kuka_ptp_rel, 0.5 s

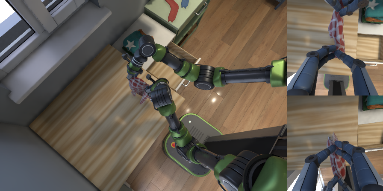R joints -22 40 81 35 -96 123, 650 66 1020, 10 0 -99, -3 -100 -1, 0, tips 0 -6 145, 12 6 146, -12 5 146. L joints -14 10 127 33 -102 110, 532 72 1020, 42 2 -91, -2 -100 -3, 0, tips 0 6 145, 12 -5 147, -12 -7 145. Torso joints 621. Base. Camera 391 353 1918, 15 -24 -96, -79 -61 3

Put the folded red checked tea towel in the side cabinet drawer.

R: PTP_REL {A1 -0.09, A2 0.09, A3 -0.18, A4 -0.08, A5 0.08, A6 0.01}
L: PTP_REL {A1 0.17, A2 -0.02, A3 -0.02, A4 0.14, A5 -0.01, A6 -0.09}
SET_base({forward -1.3, left -152.6, turn_left -0.07})
